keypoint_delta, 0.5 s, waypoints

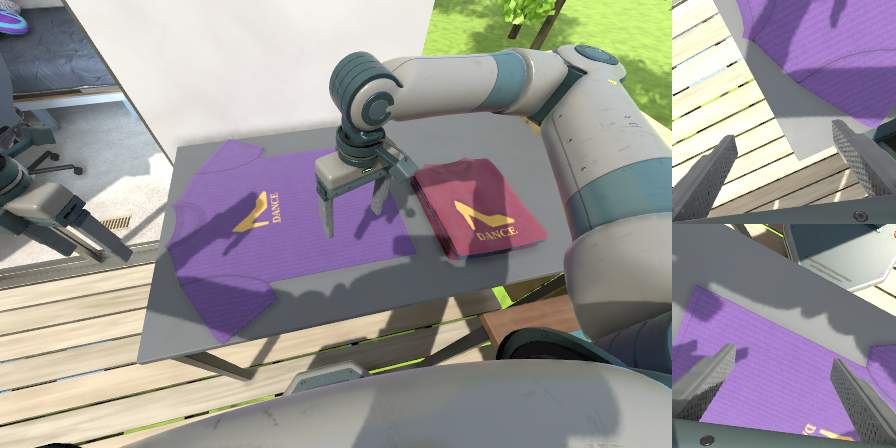R 35 434 315, 0 100 0, -86 0 -50, 102. L -446 435 242, 0 100 0, 99 0 -11, 102. Base. Head -12 55. Camera 1472, 0 82 57, 100 0 0

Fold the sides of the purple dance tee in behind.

R573553568465501522535500479 L511553543476499466522500534 B500500500 E499500
